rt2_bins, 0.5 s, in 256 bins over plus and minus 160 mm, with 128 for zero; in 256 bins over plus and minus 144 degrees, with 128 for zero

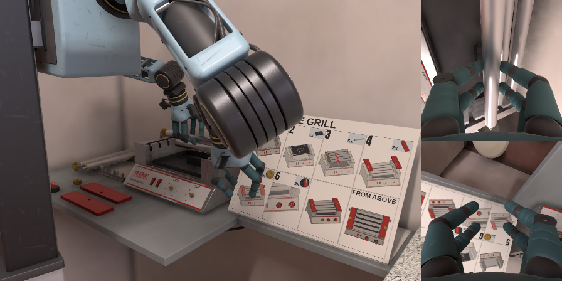R 323 -158 142, 44 14 -89, -53 84 -13, 36, tips 19 -26 131, 19 26 131, -19 26 131, -19 -26 131. L 437 224 166, 41 11 -90, 88 23 43, 19, tips 19 17 130, 19 -18 131, -19 -18 130, -19 17 131. Base. Camera -187 -763 445, 56 79 -24, 82 -58 -1

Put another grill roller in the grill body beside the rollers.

0 128 128 128 128 128 128 173 128 128 128 128 128 128 128 128 128 128 128 128 129 129 102 128 128 128 246 128 128 128 128 128 128 128 128 128 128 128 128 128 128 128
